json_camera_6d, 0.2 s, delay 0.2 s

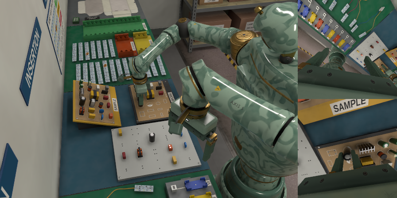R -41 7 1312, 1 74 67, -20 -66 73, 25. L 106 114 721, 0 73 68, -66 -51 55, 110. Base. Camera 931, -1 -74 -68
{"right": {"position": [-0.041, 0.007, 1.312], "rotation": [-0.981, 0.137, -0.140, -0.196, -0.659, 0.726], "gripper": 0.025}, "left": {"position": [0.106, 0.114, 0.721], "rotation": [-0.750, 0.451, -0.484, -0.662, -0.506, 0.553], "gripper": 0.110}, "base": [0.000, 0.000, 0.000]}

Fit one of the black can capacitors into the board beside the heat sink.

{"right": {"position": [-0.041, 0.010, 1.315], "rotation": [-0.981, 0.137, -0.140, -0.196, -0.658, 0.727], "gripper": 0.000}, "left": {"position": [0.106, 0.114, 0.721], "rotation": [-0.750, 0.451, -0.484, -0.662, -0.506, 0.553], "gripper": 0.110}, "base": [0.000, 0.000, 0.000]}
